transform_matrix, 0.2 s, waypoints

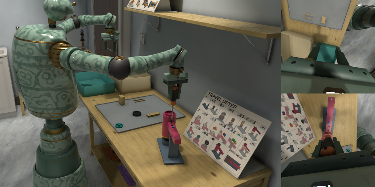R 508 -489 312, 0 0 -100, -100 3 0, 33. L 445 223 391, 0 -1 -100, -100 -1 0, 50. Base. Camera -168 -1437 792, 43 82 -38, 89 -45 3
right matrix: -0.029 -1.000 0.003 0.508 -1.000 0.029 0.001 -0.489 -0.001 -0.003 -1.000 0.312; gripper: 0.033
left matrix: 0.008 -1.000 -0.002 0.445 -1.000 -0.008 -0.009 0.223 0.009 0.002 -1.000 0.391; gripper: 0.050
base: 0.000 0.000 0.000

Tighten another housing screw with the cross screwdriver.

right matrix: 0.356 -0.935 0.002 0.509 -0.935 -0.356 0.002 -0.488 -0.001 -0.002 -1.000 0.315; gripper: 0.023
left matrix: 0.008 -1.000 -0.002 0.445 -1.000 -0.008 -0.009 0.224 0.009 0.002 -1.000 0.391
